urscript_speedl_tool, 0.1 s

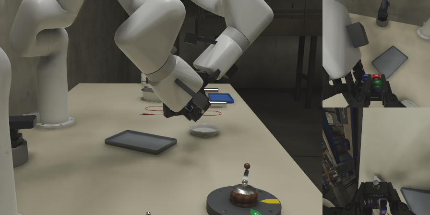R 84 225 945, 55 69 47, -67 70 -24, 44. L 80 187 994, -67 70 -24, -33 1 95, 19. Camera 349, 0 23 97, 100 0 0

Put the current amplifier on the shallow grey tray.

speedl(in_tool([0.000, 0.000, 0.000, 0.00, 0.00, 0.00]), a=5) # right
rq_move(155) # right
speedl(in_tool([-0.007, -0.002, -0.003, 0.02, -0.02, -0.29]), a=5) # left
rq_move(254) # left
